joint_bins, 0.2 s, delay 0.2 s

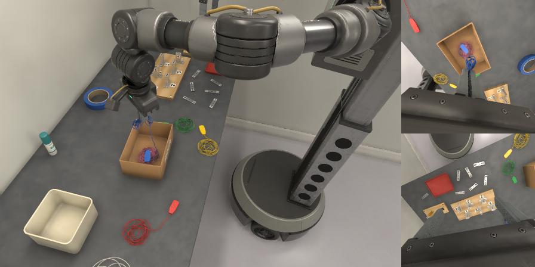R joints 128 -18 -125 76 -50 46 -171, 510 89 332, 0 0 -100, 0 100 0, 110. L joints 111 58 -123 78 -71 19 -7, 536 528 210, 6 -11 -99, 89 -44 10, 4. Torso joints 838. Camera 212 991 790, 20 -62 -76, -93 -37 6

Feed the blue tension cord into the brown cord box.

128 128 128 128 128 128 128 255 107 120 128 119 141 120 130 0 128
